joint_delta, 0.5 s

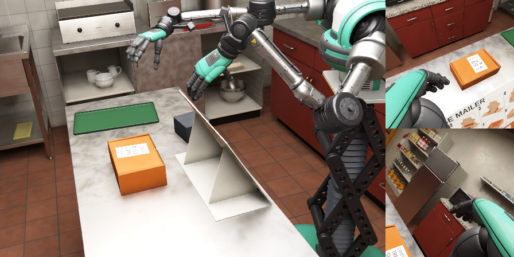R joints 90 -3 -91 8 -29 49 109, 722 24 368, 30 42 -86, 46 72 51, 96, tips 15 -12 123, 21 105 124, 4 106 125, -13 107 122, -28 105 102. L joints 40 48 -4 105 63 -100 47, 487 300 388, -6 -48 -87, -95 -25 21, 96, tips 15 12 123, 21 -106 124, 4 -106 125, -13 -107 122, -28 -103 103. Torso joints 438. Base. Camera 451 1422 842, 8 -88 -47, -100 -5 -6

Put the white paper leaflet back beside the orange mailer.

done
